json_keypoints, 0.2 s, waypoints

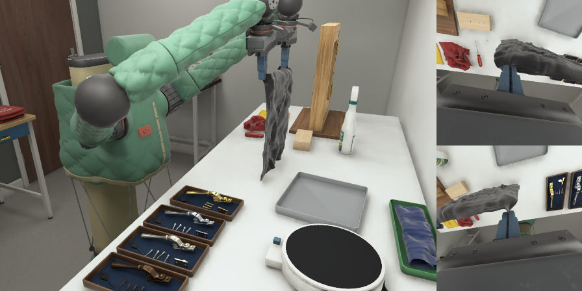R 681 -108 374, 1 17 -98, 0 -98 -18, 2. L 683 123 372, 0 0 -100, -1 -100 0, 3. Base. Camera 1003 -1059 558, -41 83 -39, 90 45 0
{"right": {"points": [680.1, -129.2, 492.2, 681.2, -97.4, 376.0, 681.1, -119.0, 372.1]}, "left": {"points": [683.5, 122.9, 491.6, 683.4, 111.9, 371.6, 683.5, 134.7, 371.7]}, "base": [0.0, 0.0, 0.000]}

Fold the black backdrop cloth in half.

{"right": {"points": [669.2, -129.5, 464.4, 670.0, -98.7, 348.0, 669.9, -118.4, 344.5]}, "left": {"points": [672.5, 122.6, 464.1, 672.1, 110.4, 344.0, 672.2, 135.7, 344.1]}, "base": [-0.1, 0.0, 0.000]}
